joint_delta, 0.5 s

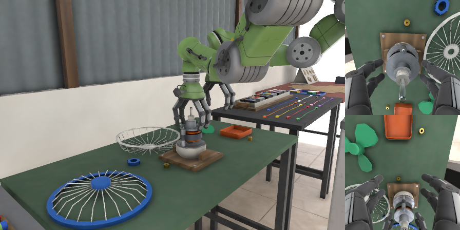R joints -6 -34 66 74 130 134 -43, 409 -163 931, 0 0 -100, -100 1 0, 83, tips 18 -50 147, 18 50 147, -18 50 147, -18 -50 147. L joints -30 -17 51 68 135 127 -15, 408 5 891, 0 0 -100, 100 0 0, 82, tips 19 49 147, 18 -50 147, -18 -49 146, -18 49 146. Torso joints 812. Base. Camera -148 732 1143, 65 -73 -23, -75 -66 -1

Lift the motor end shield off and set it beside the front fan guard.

R500500500500500500500501t500500500i500500500m500500500r500500500 L501504486500512481511463t500472496i500537494m500537494r500463494 B500500500
